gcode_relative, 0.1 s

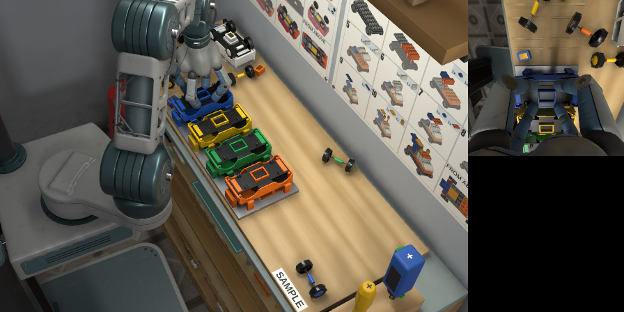R 415 168 96, 0 -3 -100, 76 -65 2, 50, tips 0 -33 157, 33 0 157, 0 36 157, -35 0 157. Base. Camera 51 -813 1135, 26 57 -78, 91 -42 0

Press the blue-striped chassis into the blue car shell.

G91 G1 X-0.1 Y-0.1 Z1.0 A0.0 B0.0 C0.0 S34.4
